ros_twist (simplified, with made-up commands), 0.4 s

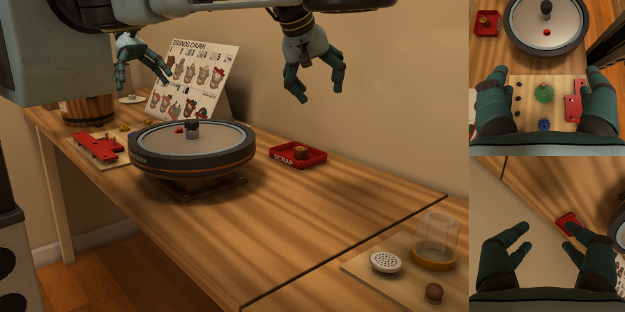R 485 -241 1033, 49 -1 -87, -55 77 -32, 52, tips 18 -34 131, 19 34 131, -19 34 131, -19 -34 131. L 370 241 1007, -8 -66 -74, -99 12 0, 112, tips 19 66 131, 19 -66 131, -19 -66 131, -19 66 131. Base. Camera -185 -729 1202, 62 69 -36, 74 -67 -2

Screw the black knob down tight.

right_twist: {linear: {x: 0.001, y: -0.002, z: 0.000}, angular: {x: 0.00, y: 0.00, z: 0.00}}
right_gripper: {position: 0.052}
right_thumb: {thumb_x: 0.000, thumb_y: 0.000, thumb_z: 0.000}
right_index: {index_x: 0.000, index_y: 0.000, index_z: 0.000}
right_middle: {middle_x: 0.000, middle_y: 0.000, middle_z: 0.000}
right_ring: {ring_x: 0.000, ring_y: 0.000, ring_z: 0.000}
left_twist: {linear: {x: 0.000, y: 0.000, z: 0.000}, angular: {x: 0.00, y: 0.00, z: 0.00}}
left_gripper: {position: 0.112}
left_thumb: {thumb_x: 0.000, thumb_y: 0.000, thumb_z: 0.000}
left_index: {index_x: 0.000, index_y: 0.000, index_z: 0.000}
left_middle: {middle_x: 0.000, middle_y: 0.000, middle_z: 0.000}
left_ring: {ring_x: 0.000, ring_y: 0.000, ring_z: 0.000}
cmd_vel: {linear: {x: 0.000, y: 0.000}, angular: {z: 0.000}}
